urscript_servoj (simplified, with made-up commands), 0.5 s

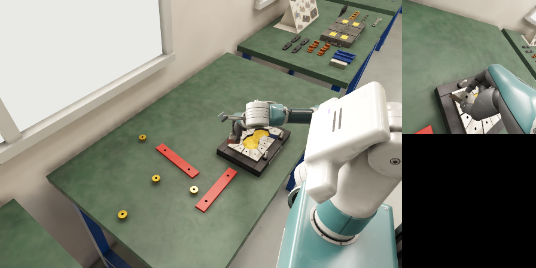R joints 114 113 -118 135 42 -87 89, 332 -456 955, 6 2 -100, 46 -89 1, 8, tips 15 31 124, 16 63 125, 6 45 63, -10 42 56, -22 42 51. Torso joints 693. Base. Camera 177 309 1696, 26 -67 -69, -92 -38 2
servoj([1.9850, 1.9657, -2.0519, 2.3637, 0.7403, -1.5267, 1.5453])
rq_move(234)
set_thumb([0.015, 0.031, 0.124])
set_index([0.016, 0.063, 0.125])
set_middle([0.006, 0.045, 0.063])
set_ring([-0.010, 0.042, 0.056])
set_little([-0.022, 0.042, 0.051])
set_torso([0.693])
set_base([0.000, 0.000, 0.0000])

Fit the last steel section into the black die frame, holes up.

servoj([1.9623, 2.2190, -1.9265, 2.2831, 0.7067, -1.5892, 1.5170])
rq_move(255)
set_thumb([0.017, 0.050, 0.118])
set_index([0.019, 0.045, 0.119])
set_ring([-0.010, 0.042, 0.057])
set_little([-0.021, 0.042, 0.051])
set_base([0.000, 0.000, 0.0001])
